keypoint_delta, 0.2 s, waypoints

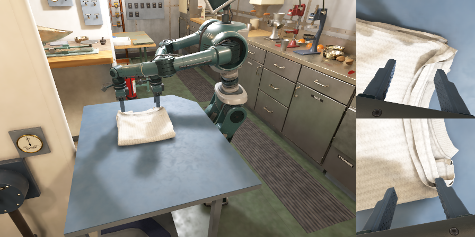R -125 587 1135, 1 100 0, -28 0 96, 56. L -314 587 1081, -1 100 1, -29 -1 96, 56. Base. Camera 1490, 0 52 85, 100 0 0

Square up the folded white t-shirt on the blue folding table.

R500500499500501501500501501 L500501499 B491498500
